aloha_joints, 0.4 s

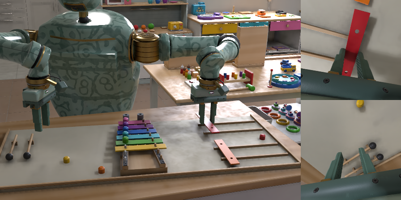R joints 116 6 -97 70 -111 109 -56, 566 0 959, 0 0 -100, 100 -10 0, 36. L joints 99 106 -82 124 129 -112 -104, 329 487 909, 0 0 -100, 36 -93 0, 26. Torso joints 220. Base. Camera 1628 495 1456, -93 -14 -35, -16 99 0
[1.723, 1.848, -1.434, 2.168, 2.257, -1.959, -1.815, 0.23, 2.029, 0.099, -1.687, 1.216, -1.944, 1.899, -0.981, 0.32, 0.220, 0.000, 0.000, 0.000]

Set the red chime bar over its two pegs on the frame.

[1.661, 1.530, -1.245, 2.018, 2.404, -2.168, -1.144, 0.12, 2.029, 0.100, -1.686, 1.216, -1.944, 1.899, -0.981, 0.32, 0.220, 0.000, 0.000, 0.000]
